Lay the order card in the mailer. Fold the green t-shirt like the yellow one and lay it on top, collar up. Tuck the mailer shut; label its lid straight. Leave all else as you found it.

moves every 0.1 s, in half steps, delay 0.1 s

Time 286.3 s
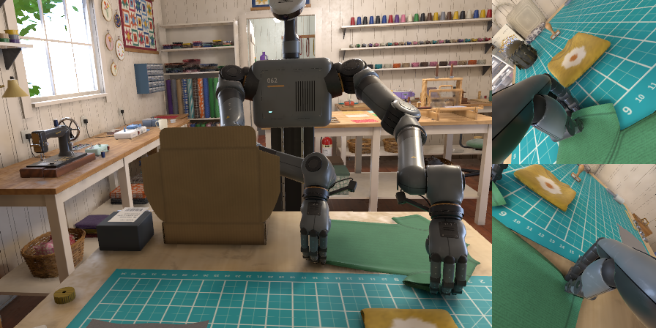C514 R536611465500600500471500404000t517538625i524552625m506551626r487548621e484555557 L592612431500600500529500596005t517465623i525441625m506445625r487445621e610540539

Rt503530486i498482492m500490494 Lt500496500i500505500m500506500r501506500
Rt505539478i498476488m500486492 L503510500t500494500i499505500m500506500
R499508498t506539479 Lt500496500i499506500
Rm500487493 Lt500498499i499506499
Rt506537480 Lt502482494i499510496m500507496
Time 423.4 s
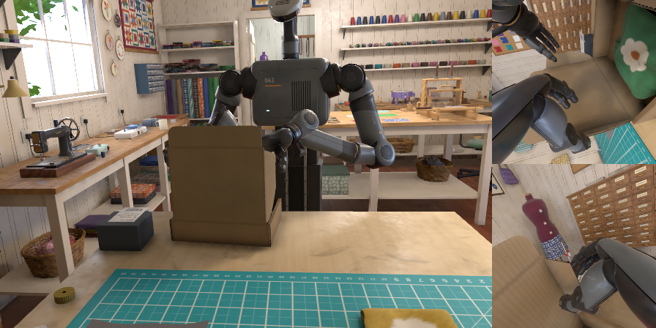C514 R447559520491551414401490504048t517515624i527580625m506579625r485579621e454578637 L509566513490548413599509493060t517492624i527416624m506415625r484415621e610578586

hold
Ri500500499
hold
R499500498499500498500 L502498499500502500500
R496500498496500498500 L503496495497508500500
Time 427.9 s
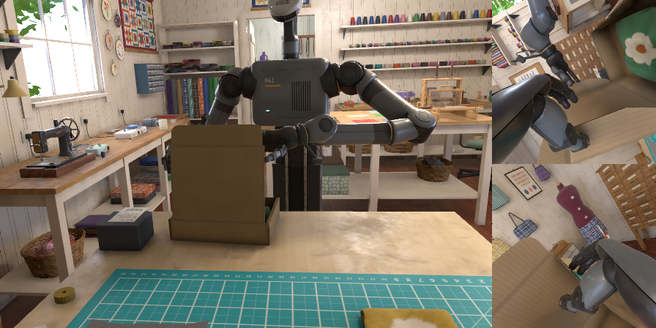C514 R448561523532524408406500467047t517515624i526578626m506579625r485579621e450571661 L502559514438523425577500437058t517490624i527415624m506415625r484415621e633549561

R503512524497496500500i500498499 L504512526497500503500t501498500
R503512524497496500500i500499499 L504512526t501499500
R503514524i500500499 L504514523498502501500
R503514521497498500500i500502500 L504514523498502501500t500502500
R502516520i500503500e522496526 L504516523498502501500t500503500
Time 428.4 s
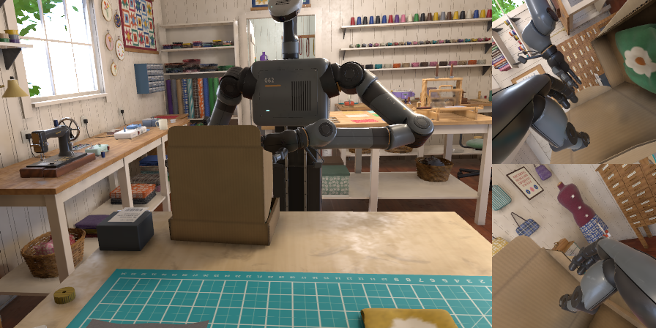C514 R449565530535522409406500465046t517515624i526576625m506579625r485579621e455570669 L503563521438521425577500436056t517488624i527415624m506415625r484415621e634554568

R500518521499496498500 L504516523
R500516521499496498500 L504518523498500501500
R502518520496498498500i500501500 L501518523498500501500
R502518520496498498500 L503520521498502501500
R502518517e546504513 L504520520498502501500
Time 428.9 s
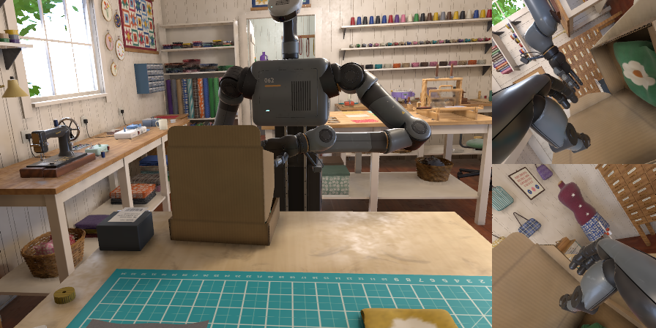C514 R450569535537519409407500462048t517515624i526579625m506579625r485579621e463569675 L503567527437519425576500436059t517491624i527415624m506415625r484415621e635558574

R502520517499496498500e545504511 L503522519498502501500
R502522517497496500500e543502510 L502522517
R499520517e536500508 L502522517498500501500
R499522517499498498500 L500522518497500503500
R500522516 L503524519
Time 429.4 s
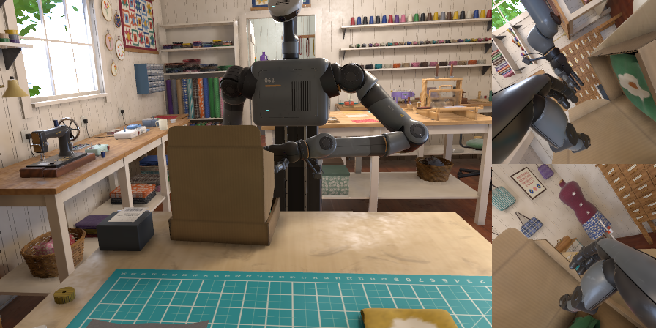C514 R450575540540518410408500460048t517515624i526579625m506579625r485579621e474570678 L504573532436517425576500435059t517491624i527415624m506415625r484415621e636561580

R501524513497498500500 L502524517498502501500
R501524513497496500500 L502524514498502501500
R501524513 L502524514
R498524513499498498500 L501524513498500501500
R499524511499498498500 L501524513
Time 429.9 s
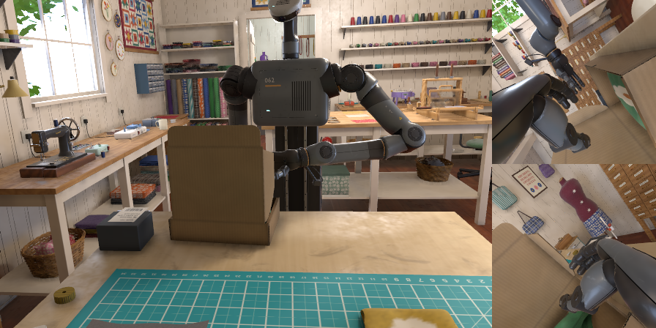C514 R450581544542516411410500457048t517515624i526579625m506579625r485579621e483570679 L504579536435515426575500434059t517491624i527415624m506415625r484415621e636563586

R499522508499498498500 L501522510498502501500
R500516506497498500500 L501516507
R498512504 L501512504
L500508503
hold
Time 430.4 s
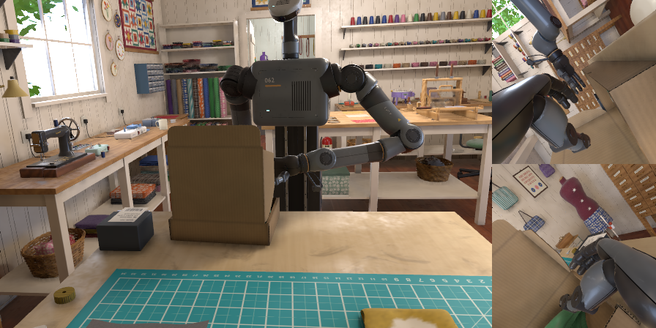C514 R450586546544514411410500456048t517515624i526579625m506579625r485579621e489570678 L505584538434514426575500433059t517491624i527415624m506415625r484415621e636565589

hold
hold
R503488492502498506500t500501500r500499500 L503496495500498500500t500497500i500503500m500503500r500503500
R507476481505496512500t500505500i500498500m500499500 L508492491t500495500i499506500m500505500r501508500
R508464472507494517500t500501500m500498500 L509490486500496500500m500505500r500505500
R511456467510492523500t500504499i500497500 L511488482500494500500t499496500i500505500m500505499r500505500
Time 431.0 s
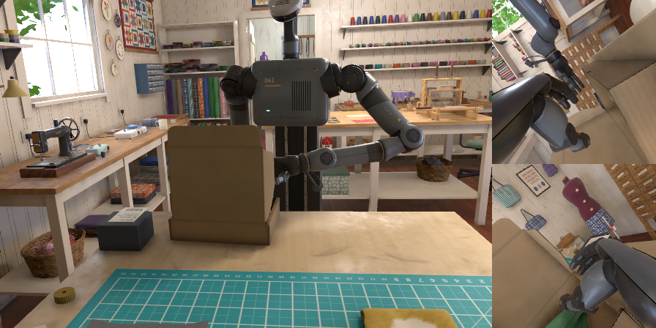C514 R451583544544517412411497455047t517516624i526579625m506579625r485579621e484570678 L505583538435514426575500434054t517489624i527418624m506418625r484418621e636565589

R511450464511492525500t500499500i500499500m500499500 L513486478500494500500t499496500i500505500m500506499r500504500
R512450463511492525500i500501500 L513486478498494501500t500496500m500504500
R512450463510492526500t500498500i500501500e356454472 L514486480498494501500t500501500i500500501m500499500
R512450463510492526500e364446460 L514486480500494500500t500496500i500502500m500501500
R514450464511492525500 L514486480500494500500t500499500i500501500m500501500
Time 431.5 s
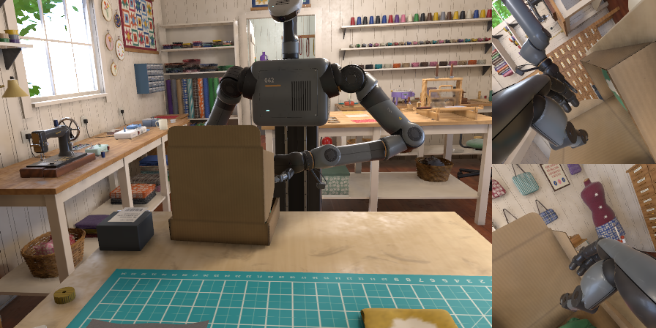C514 R454571535544535418417481448044t517517624i526577625m506577625r485578621e451563675 L509580532439513422579500438043t517484624i526424625m506424624r485424621e637564590

R514450464512492526500 L514486480500492500500t500496500i500503500
R515450466512490526500 L514488480500492500500t500499500i500499500
R516450470515490527500 L514486480500494500500i500499500
R517450474517492525500e422406432 L513486481500494500500i500499500
R517448477518492527500e435402435 L513486478500494500500
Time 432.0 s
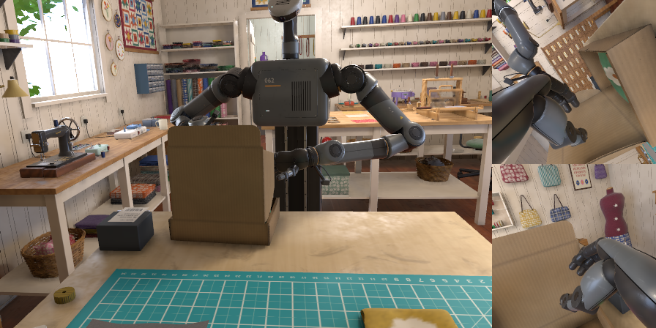C514 R457558526540554426428469438045t517516624i526577625m506577625r485578621e423545659 L513576527443514419582500443040t517481624i526425625m506425624r485424621e638563591

R516450478518490527500e452408439 L513486478500494500500
R517452480520490525500e464412441 L514486480500494500500
R518450479520490525500e474422440 L511488479500494500500
R518450479518492527500e481432442 L510488478500494500500
R516452478517492525500e490448443 L507488475500494500500
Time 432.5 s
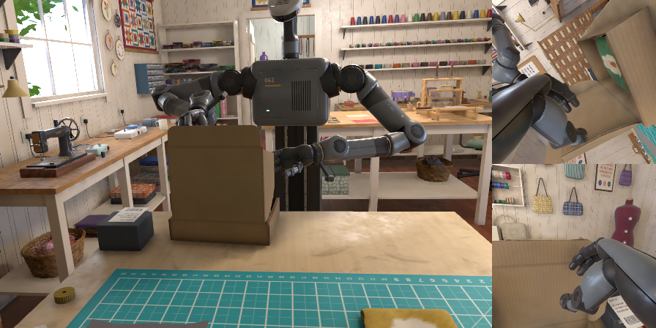C514 R461546520530574440441464427045t517516624i526577625m506577625r485578621e411521642 L516572521448514416585500447040t517481624i526425625m506425624r485424621e639563591

R516452478518490524500e495468443 L505488475500496500500
R518452479517490525500e498480438 L499490474498496501500
R520454477515490527500 L495494473
R521458476511486528500 L492496473500498500500
R524464473508484527500 L490496474
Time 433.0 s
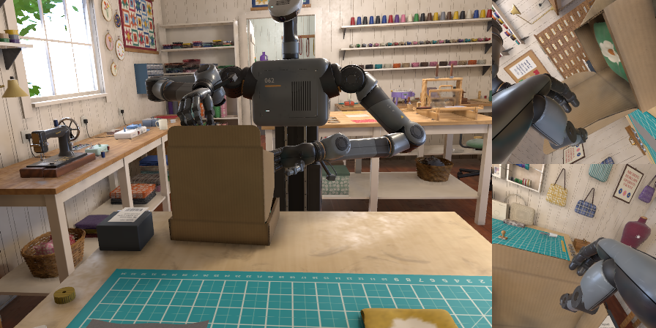C514 R465534515514588454456464418045t517516624i526577625m506577625r485578621e409513626 L517570514451513414587500451040t517481624i526425625m506425624r485424621e637563588

R526470472502484527500 L487498476
R525476470500484527500 L487500476
R519494470497486527500 L486500475
R515516468496490522500 L486500475
R508534472493496514500 L487498476
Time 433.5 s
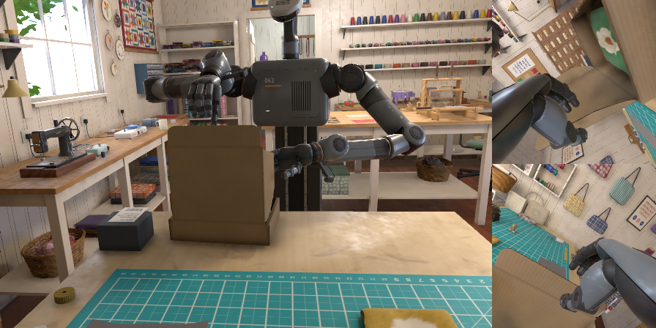C514 R471527507497590457479458412045t517516624i526577625m506577625r485578621e412514611 L514570507452513413587500451040t517481624i526425625m506425624r485424621e634563581

R499540477495500507500 L489498481
R495536483497500503500 L491500487
R498526489 L494500490
R499512496
hold
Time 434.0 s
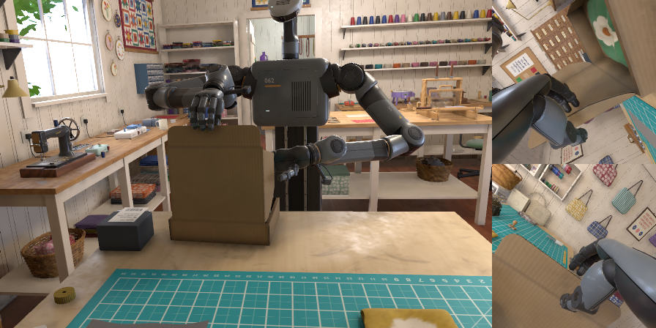C514 R471536501491589454484454413045t517516624i526577625m506577625r485578621e414520607 L511570502452514413587500451040t517481624i526425625m506425624r485424621e631563576

L500500500
hold
Rt500503500i500497500m500497500r500497500
Rt500505500i500495500m500495500r500495500
R500500500m500495500r500495500
Rt500504500i500495500m500495500r500495500
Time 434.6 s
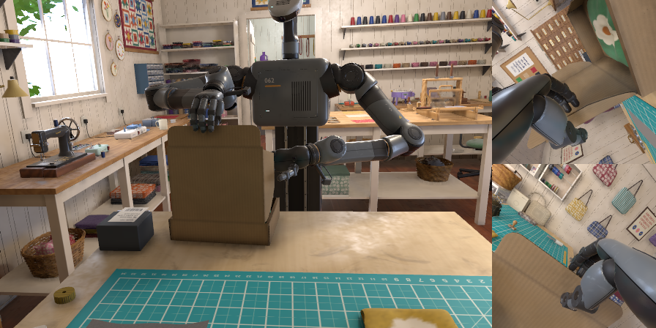C514 R471536501491588454484453413038t517519624i526574625m506574625r485575621e414520607 L511569502452514413587500451040t517481624i526425625m506425624r485424621e631563576

Rt500504500i500495500m500495500r500495500
Rt500504500i500495500m500495500r500495500
Rt500504500i500495500m500495500r500495500
Rt500504500i500495500m500495500r500495500
Rt500504500i500495500m500495500r500495500
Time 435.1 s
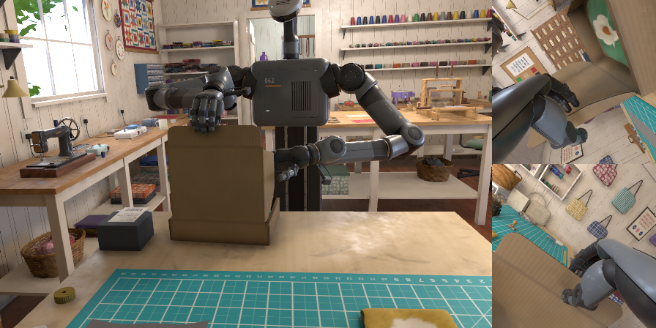C514 R471536501491588454484453413025t517525624i525567625m506566625r486567621e414520607 L511569502452514413587500451040t517481624i526425625m506425624r485424621e631563576

Rt500504500i500495500m500495500r500495500
Rt500504500i500495500m500495500r500495500
Rt500505500i500495500m500495500r500495500
Rt500505500i499495500m500495500r500495500
Rt500505500i499495500m500495500r500495500
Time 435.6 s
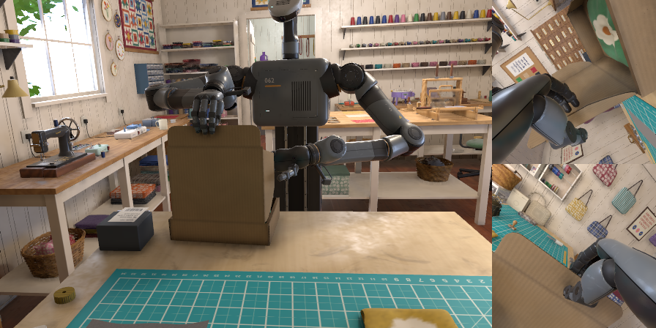C514 R471536501491588454484453413011t517531624i525559625m506559625r486560621e414520607 L511569502452514413587500451040t517481624i526425625m506425624r485424621e631563576

Rt500505500i499494500m500495500r500495500
Rt500505500i499494500m500495500r500495500
Rt500505500r500495500
Rt500504498i500497498m500499499r501493500
Rt501511496i499493497m500499498r500498499
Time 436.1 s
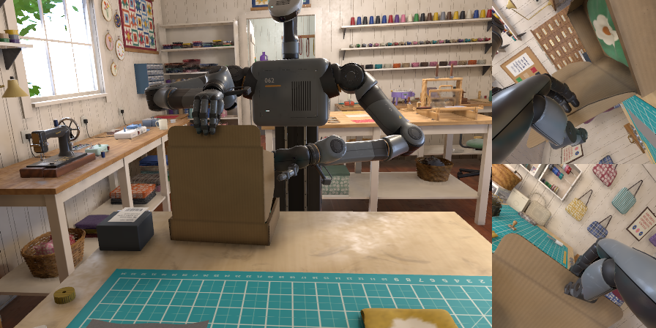C514 R471536501492588454484453413002t517535625i524554626m506553625r487553622e414520607 L511569502452513413587500451040t517481624i526425625m506425624r485424621e631563576

Rt502517494i499491496m500497498r500496498
Rt502517494i499493497r500496498
Ri499492497r500497498
Rr500496498
hold
Rr500497498
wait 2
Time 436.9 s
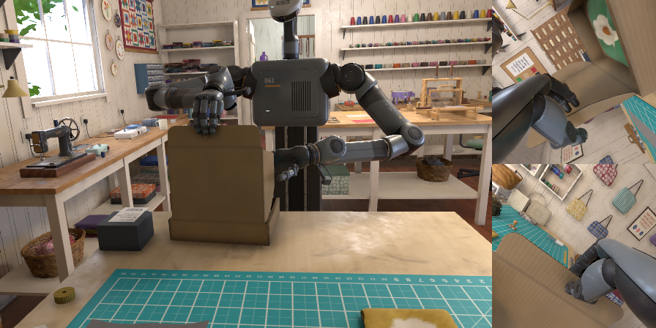C514 R471536501492589454484454413000t516537623i524552625m506553624r487553621e414520607 L511569502452514413587500451040t517481624i526425625m506425624r485424621e631563576

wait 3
R500498503
R501500504
R501500504
R501500504
R500500506
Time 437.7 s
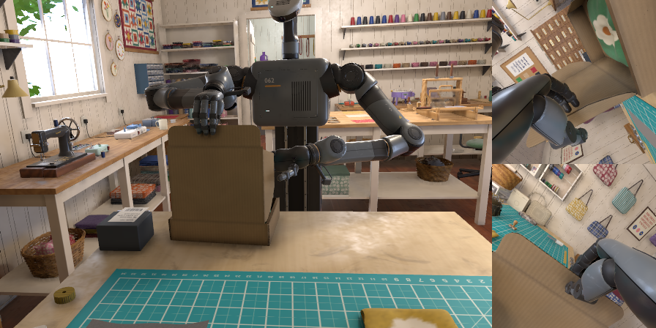C514 R471536502492589454484454413000t516537623i524552625m506553624r487553621e414520607 L511569502452514413587500451040t517481624i526425625m506425624r485424621e631563576

hold
R500500503
R500500503
hold
hold
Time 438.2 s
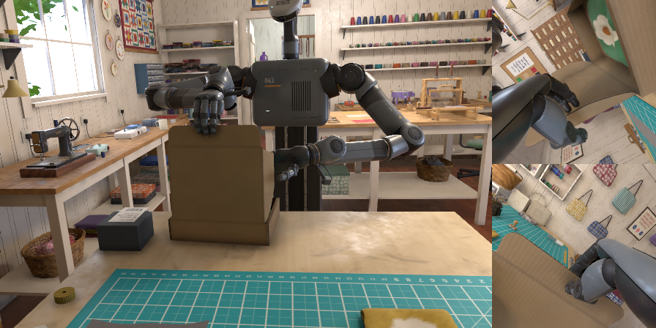C514 R471536502492589454484454413000t517537623i524552625m506553624r487553621e414520608 L511569502452514413587500451040t517481624i526425625m506425624r485424621e631563576

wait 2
R500498503493502501500t504521492i499489495m500495498
R501498504487502503500t504522491i499488494r500496498
R501500507480500504500t504523491i499487495m500494498e499508514
R502500509477500504500m500494497
R502500511474502504500
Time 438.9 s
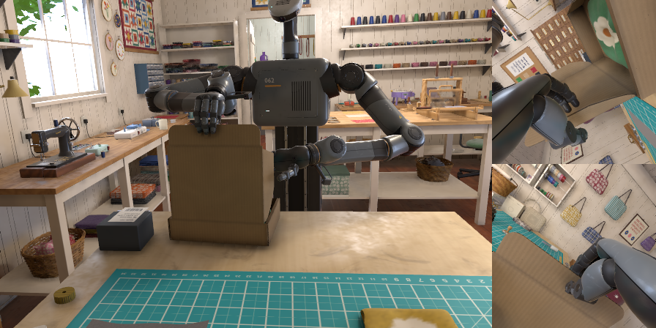C514 R471536503489583445484444418000t517537623i524552625m506552625r487553621e413522610 L511569502452514413587500451040t517481624i526425625m506425624r485424621e631563576

R502500509473502505500
R501504507474500507500
R501506507474500507500
R501504507473500505500
R502504509473500505500
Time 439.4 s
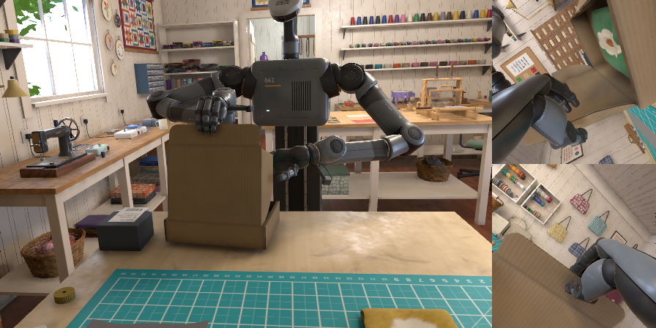C514 R471536505486568428487426434000t517537623i524553625m506552624r487553621e413528615 L511569502452514413587500451040t517481624i526425625m506425624r485424621e631563576

R502506509473500505500e505522512
R501506507473500505500
R501506507473500505500
R501508507473500505500
R501508507473500505500
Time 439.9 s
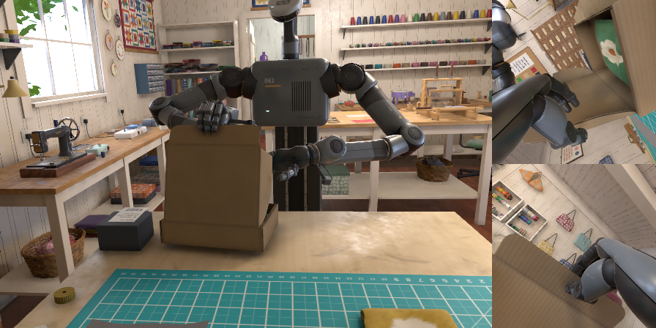C514 R472537507483548414491412453000t517537623i524553625m506552624r487553621e414534619 L511569502452514413587500451040t517481624i526425625m506425624r485424621e631563576

R501508507473500505500
R502508509473500505500
R502510509473500505500e509516498
R501512507474500504500e509514495
R501510507477500504500i499485494m500495498r500497499e508514493 Le497506508
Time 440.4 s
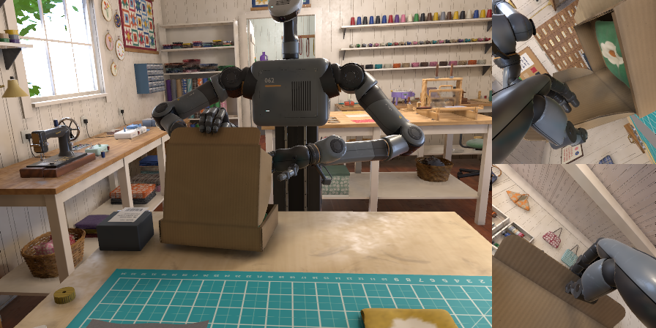C514 R472539509481526405495403474000t516537623i524553625m506552624r487553621e416540620 L511569502452513413587500451040t517481624i526425625m506425624r485424621e631563576

R502508506480500504500
R501506504484500503500
hold
hold
hold
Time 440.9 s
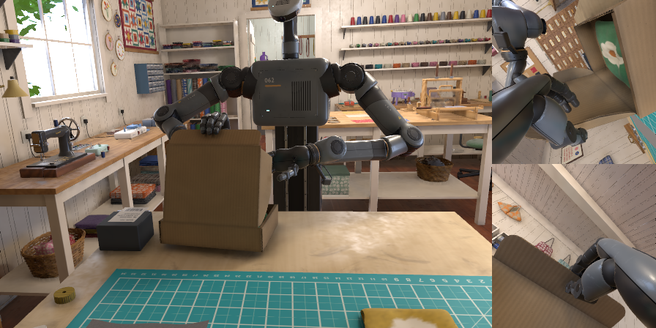C514 R473540510481514403497401486000t516537623i524553625m506552625r487553621e418542619 L511569502452513413587500451040t517481624i526425625m506425624r485424621e630564577

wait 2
R497498500496500501500
hold
R500498500
hold
R500498500
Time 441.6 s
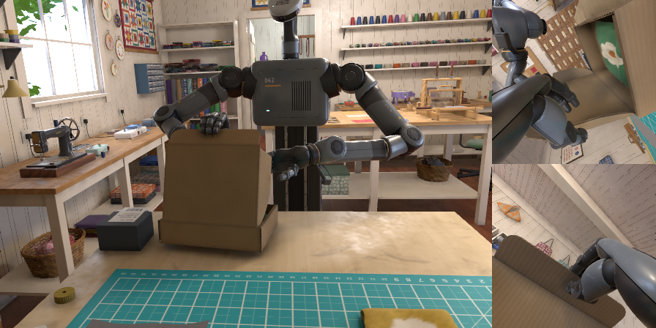C514 R472540510480514403498401487000t516537623i524553625m506552625r487553621e418542619 L511569502452514413587500451040t517481624i526425625m506425624r485424621e630564577

hold
hold
R500504497499498498500t506523491i499485493
R498506494
R498510491499498498500
R496512490
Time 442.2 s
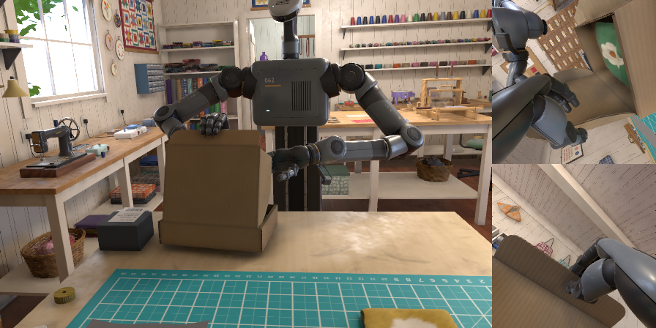C514 R472540509481514403497401486000t517537623i524553625m506552625r487553621e418542619 L511569502452513413587500451040t517481624i526425625m506425624r485424621e630564577

R495514488500498500500
R497512487
R497510487499498498500
R495510486
R495512483
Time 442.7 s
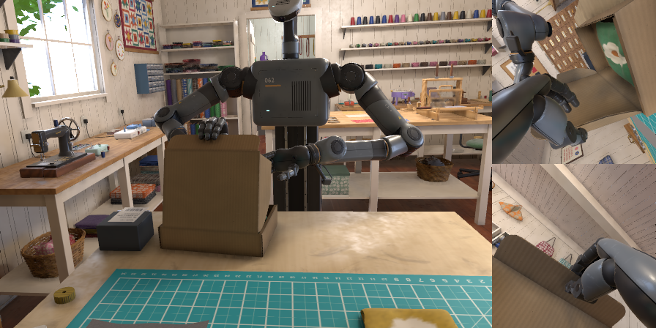C514 R471543506482515403497401485000t517538623i524553625m506552625r487554621e419543618 L511569502452513413587500451040t517481624i526425625m506425624r485424621e630564577

R493514480497500500500
R493514477497500500500t505520491m500493496r500495498
R493516477497500500500
R493520480497500500500
R493522480497500500500
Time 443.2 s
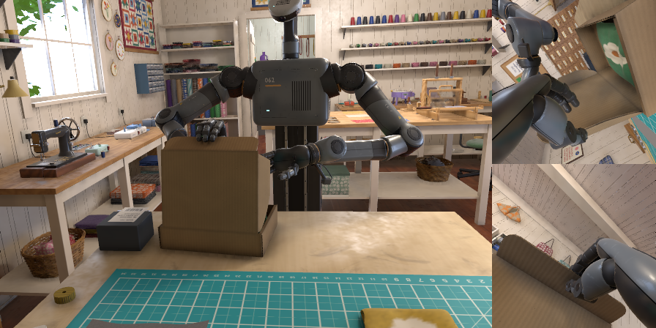C514 R470544502482512402498401489000t517539623i524553625m506554625r487554622e420545615 L511569502452513413587500451040t517481624i526425625m506425624r485424621e630564577

R494522478497500500500t504519492r500494497
R494522481497498500500
R494522481497498500500
R495522483499500498500
R495520486500500500500
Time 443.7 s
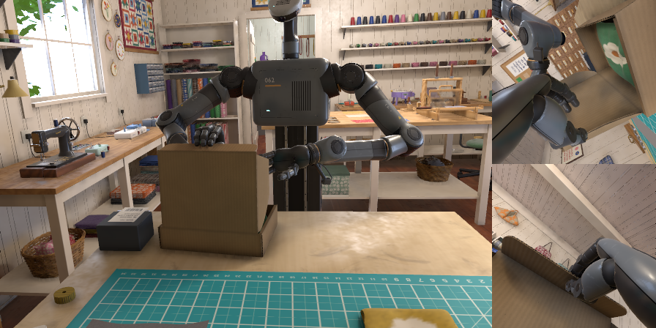C514 R469547498483507402499400494000t517539623i524553625m506553625r487554621e422546612 L511569502452513413587500451040t517481624i526425625m506425624r485424621e630564577

R496518490500500500500
Rr500496498
hold
hold
R499506496509502498500t502510496i499493497m500496498r500498499
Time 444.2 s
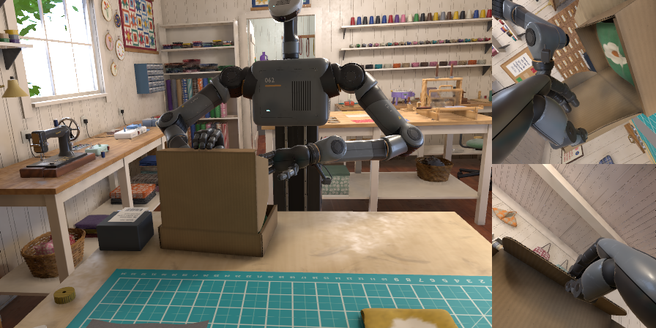C514 R469548496482505402499400496000t517539623i524553625m506553625r487553621e423547610 L511569502452513413587500451040t517481624i526425625m506425624r485424621e630564577

R499504496511502498500t500499500i500499500m500499500r500499500
R499500496510500499500i500501500m500501500r500501500
R499496496509500498500t500499500i500502500m500502500r500502500
R499492496509502498500t500498500i500502500m500502500r500502500
R500490497509502498500t500497500i500502499m500502499r500502500e494490500
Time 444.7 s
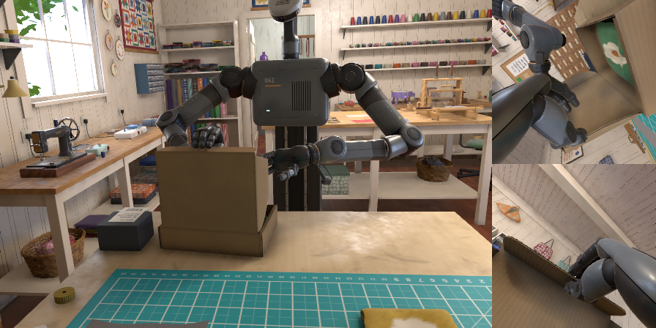C514 R469547496482511402498401489002t517537623i524555625m506556625r487556621e422547611 L511569502452513413587500451040t517481624i526425625m506425624r485424621e630564577

R499488498507502499500t500491500i501510499m500510499r499506500
R499486498507502499500t500487500i502517499m500512499r499512499
R500486503507502499500t500483500i502521498m500518499r498518499
R501484507507500499500t500486501i501515500m500514500r499516498
R500486516504500499500t500492500i501506500m500508500r499511500
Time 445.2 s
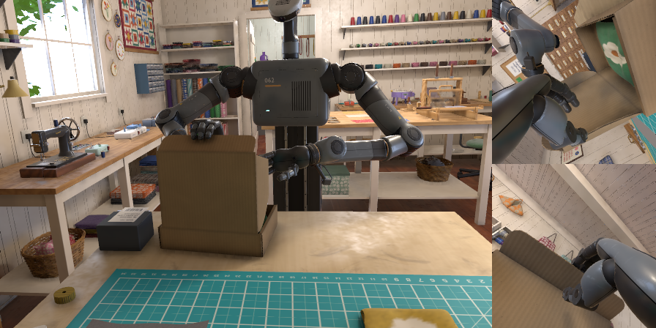C514 R469544495480518404496402483030t517524623i526572624m506570624r485569621e421544612 L511569502452514413587500451040t517481624i526425625m506425624r485424621e630564577

R501492523t500497500i500500501r500504501
R498496525r500500501
R494500529500500497500
R488506537501502492500
R483510544500502484500r500499500
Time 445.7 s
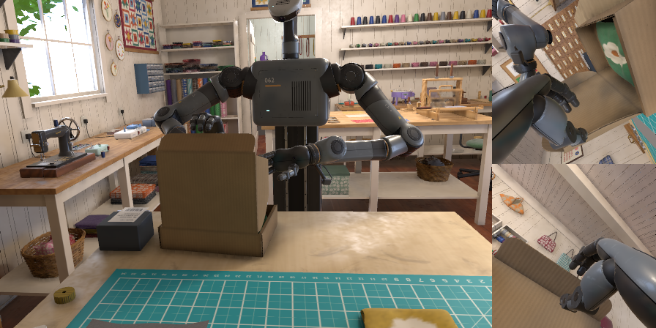C514 R468542501480520404495402480045t517516623i526578624m506577624r485579621e419543616 L511569502452513413587500451040t517481624i526425625m506425624r485424621e630564577

R478512538499504477500
R476516527499504472500e497502524
R475518520502504469500e500502518
R475518514502504469500e500506518
R475516514501506467500e503510519
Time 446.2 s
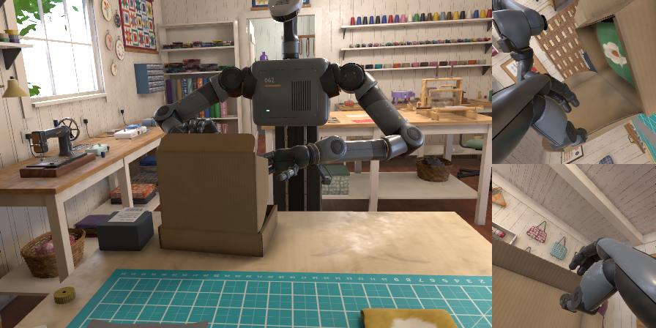C514 R462546510483525405473406480045t517516623i526578624m506577624r485578621e417542624 L511569502452513413587500451040t517481624i526425625m506425624r485424621e630564577

R476516515499506469500e503510519
R476518515499504469500
R475518514502504469500
R475518514502504469500
R475518514502504469500
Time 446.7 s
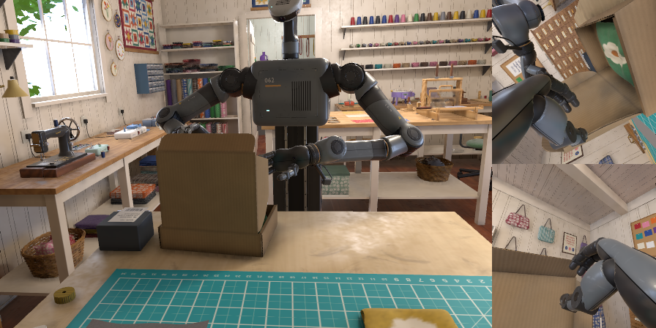C514 R456551514487531406446418480045t517516623i526578624m506577624r485578621e418544630 L511569502452513413587500451040t517481624i526425625m506425624r485424621e630564577

R475518511501506467500
R474518510499506469500e500500516
R474518507501504470500
R474518501502504469500
R474520501502504469500
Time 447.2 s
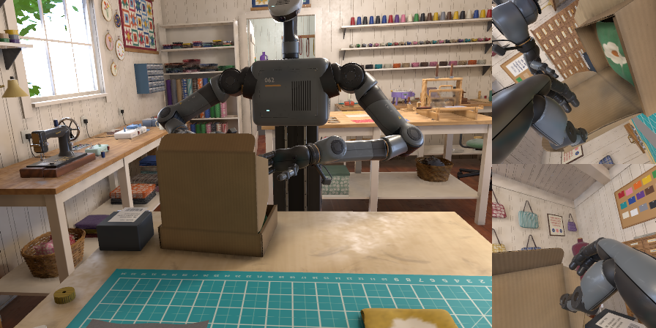C514 R449555517493534406426436482045t517516623i526578624m506577624r485578621e418544635 L511569502452513413587500451040t517481624i526425625m506425624r485424621e630564577

R474520501501504467500e509514519
R473520500501506467500e515526524
R473520500502506469500e521532524
R473520500502504469500e522530526
R473520500501504470500e524530524
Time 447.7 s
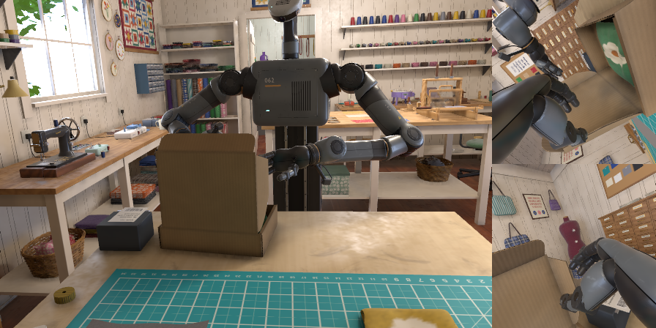C514 R442561516501537407408464485045t517516623i526578624m506577624r485578621e421549641 L511569502452514413587500451040t517481624i526425625m506425624r485424621e630564577

R475520498501504470500e527534522
R475522495501504467500e531536518
R476524491501504470500e533538511
R481524487500504476500e534538502
R487522485501504483500e530532495
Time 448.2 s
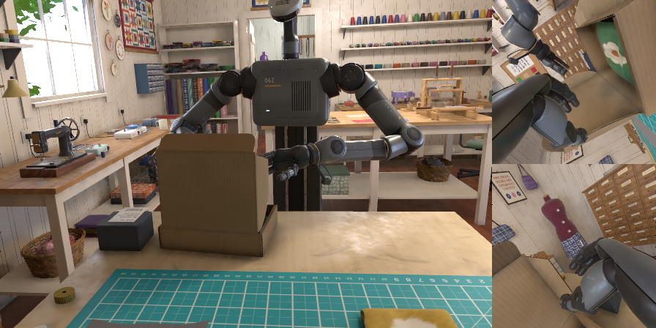C514 R435567515509537407401492487045t517516623i526578624m506577624r485578621e428558646 L511569502452513413587500451040t517481624i526425625m506425624r485424621e630564577

R492516485499502490500e523524490
R498508491e512514492
hold
R500500500
hold
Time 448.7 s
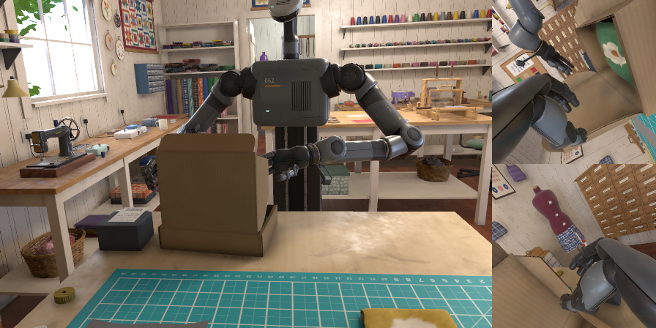C514 R433571512511536407401501489045t517516623i526578624m506577624r485578621e433563645 L511569502452514413587500451040t517481624i526425625m506425624r485424621e630564577

hold
R500500497e507506496 L499500493
R502498493e515514492 L497498484
R502498487e518516490 L495498476500502500500
R501498486e518516487 L492498470500504500500
R501498483498502501500e519518486 L492498467500506500500
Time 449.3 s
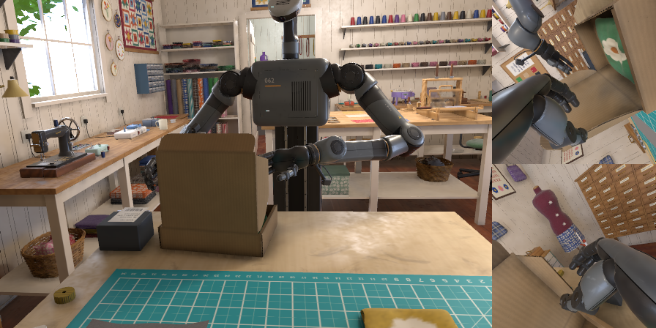C514 R434571511510536407401501489045t517516623i526578624m506577624r485578621e435566644 L510569499451513414587500451040t517481624i526425625m506425624r485424621e630563574

R501498483e520518483 L492498467
R503498482e520516483 L489500470502504499500
R503498482e517514483 L488500471
R503498479499500498500 L486500472
R501498477 L486502475
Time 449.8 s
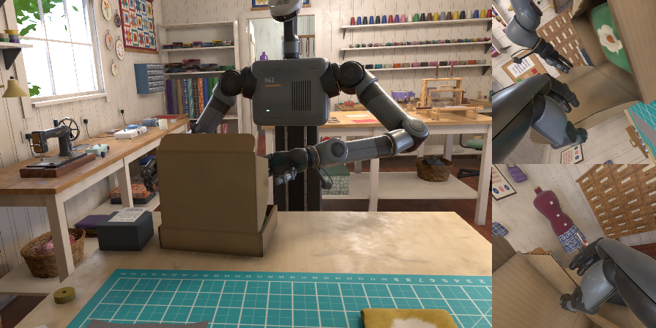C514 R434570506509535407401500490045t517516623i526578624m506578624r485578621e440570639 L508569490448514416585500448040t517481624i526425625m506425624r485424621e628556563

R503498482 L489502481
R501498489 L492502488
R500498494 L496502495
hold
hold
